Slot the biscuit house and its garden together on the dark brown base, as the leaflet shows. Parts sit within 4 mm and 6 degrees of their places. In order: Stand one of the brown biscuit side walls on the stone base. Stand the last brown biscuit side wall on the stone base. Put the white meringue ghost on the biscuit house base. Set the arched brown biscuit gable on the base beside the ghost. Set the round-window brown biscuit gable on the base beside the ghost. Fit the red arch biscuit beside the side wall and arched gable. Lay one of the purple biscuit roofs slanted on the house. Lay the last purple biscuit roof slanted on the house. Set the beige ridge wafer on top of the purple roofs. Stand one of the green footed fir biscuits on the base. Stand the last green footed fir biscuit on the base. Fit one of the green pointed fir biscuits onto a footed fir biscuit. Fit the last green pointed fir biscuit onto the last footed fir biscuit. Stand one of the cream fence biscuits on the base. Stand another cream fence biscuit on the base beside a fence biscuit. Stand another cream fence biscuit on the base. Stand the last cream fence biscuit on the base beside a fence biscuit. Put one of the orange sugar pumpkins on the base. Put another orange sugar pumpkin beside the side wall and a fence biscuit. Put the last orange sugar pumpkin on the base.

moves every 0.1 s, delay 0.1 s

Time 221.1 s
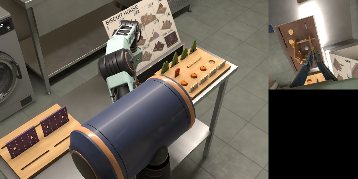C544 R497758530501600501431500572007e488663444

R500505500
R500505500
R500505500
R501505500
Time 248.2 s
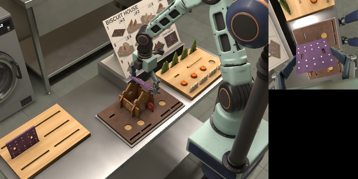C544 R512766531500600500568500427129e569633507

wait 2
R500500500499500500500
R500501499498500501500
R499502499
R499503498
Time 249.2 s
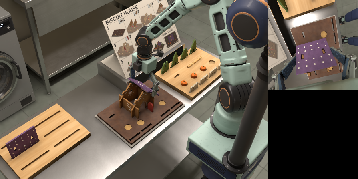C544 R511769530499600498568499427129e569635509

R498503498e497501501
R498503498e497501501
R498502498e498501500
R499501499e499501500
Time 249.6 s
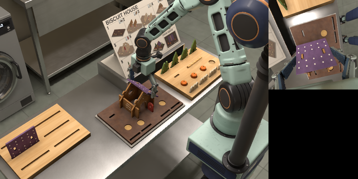C544 R510770529499600498569499427129e568635509

hold
hold
R500500500500500500510
hold
hold
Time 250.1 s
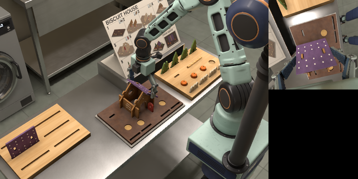C544 R510770529499600498568499427130e568636509

hold
hold
hold
R500496500
R500491500
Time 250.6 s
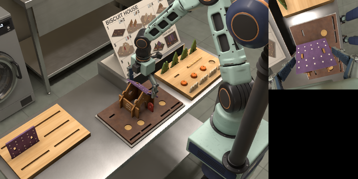C544 R510770529499600498569499427138e568636509

R501481499
R499472499500501500500
R493465495499503501500
R484462491498505502500
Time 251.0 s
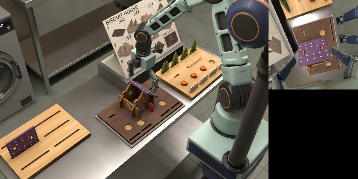C544 R510760529499600498567499426138e571632506

R472466485496510504500
R462474479495515506500
R456484475495516507500
R454490474496516507500
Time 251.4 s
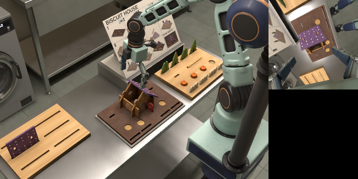C544 R496747521491599494554499416138e571627500

R453495474496517508500
R453499474496517509500
R453501474497516509500
R453502473498516509500
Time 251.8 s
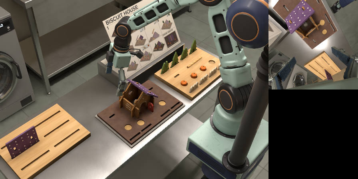C544 R476745509478597492530499405138e564628497

R454502474499517509500
R454502475499517509500
R452502474500517510500
R453502475500516510500
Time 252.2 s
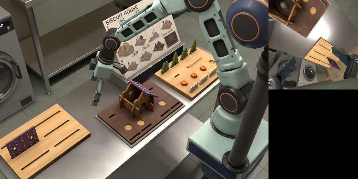C544 R455746498465594497505499400138e553629490

R453501474501516510500
R453502475502517509500
R453503474502517509500
R453503475503517509500
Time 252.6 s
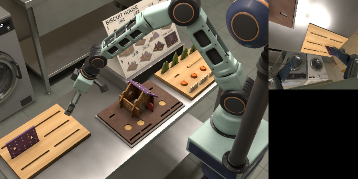C544 R435747486454588509480499402138e539631476

R454502476503517509500
R454501475504517509500
R454502476505517508500
R453502476506517508500
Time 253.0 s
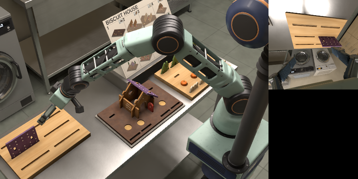C544 R415748475448582525456499410138e525639451

R453503476506517508500
R454504476506516508500
R457510479506514506500
R463517482505510505500
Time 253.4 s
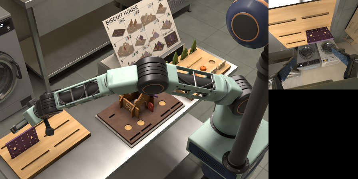C544 R395750464448574543435499424138e513660430

R476521489504506503500
R489519496502502502500
R496513500
R499507501
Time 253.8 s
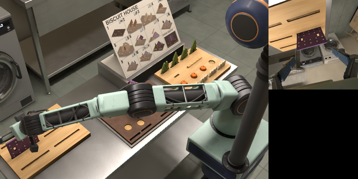C544 R386758459450571550429500430138e506682427

hold
hold
hold
hold
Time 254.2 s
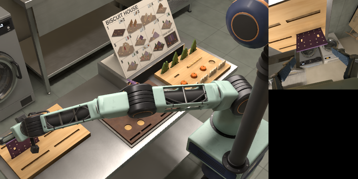C544 R386759459449570550429499429138e506683427

hold
R500505500
R499511500501500500500
R499519500
R499525500
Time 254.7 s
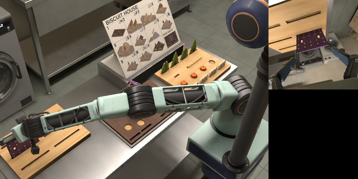C544 R386761459449570550430500429138e505685427

R500530500
R500530500
R500525500
R500517500
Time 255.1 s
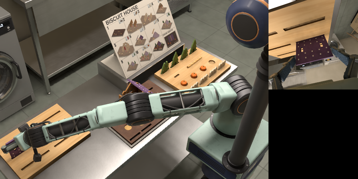C544 R386773459449570551429500429138e504693427

R500508500
R500504500
hold
hold
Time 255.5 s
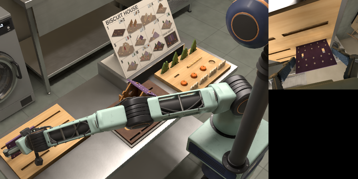C544 R386778459449570551430500429138e504697427

R500499500500500500488
hold
hold
hold
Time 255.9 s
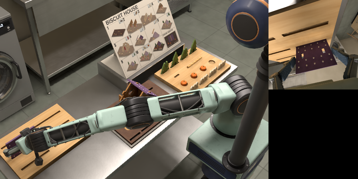C544 R386778459449570551430500429132e504697427

hold
hold
R500497500500500500496
R500491500
R502482500
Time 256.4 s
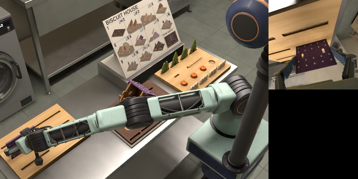C544 R386778459449570551430500429129e504697427

R506475502499502499500
R517473507498506498500
R529478513496510496500
R537484516495514495500
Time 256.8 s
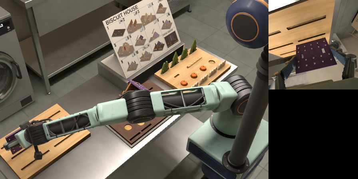C544 R389768460452571551427500432129e505686426

R539490517494517495500
R539494517493517495500
R539495517492517495500
R539495518492517495500
